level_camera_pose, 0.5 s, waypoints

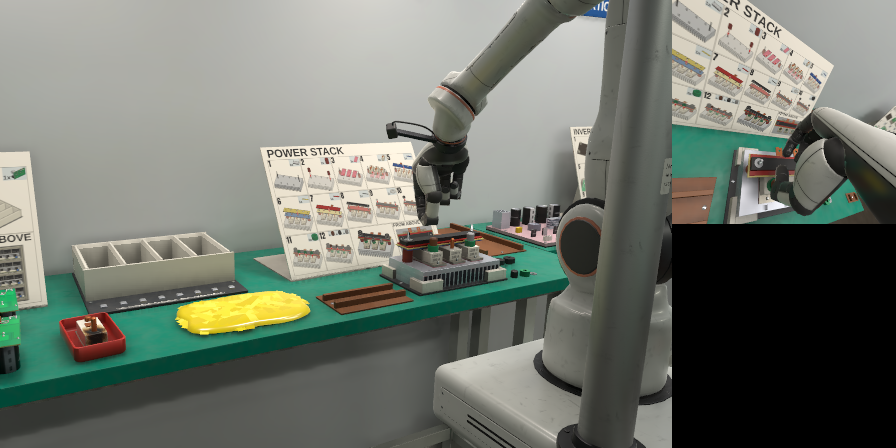R 192 275 1211, 1 100 1, -2 -1 100, 6, tips 24 47 155, 25 87 157, 9 62 105, -14 57 94, -31 55 84. Base. Camera 398, 0 22 97, 100 -2 0
R548569553501600501498499600006t500500500i500500500m500500500r500500500l500500500 B500500500

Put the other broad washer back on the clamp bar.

R597569566499600500441499581006t500501500
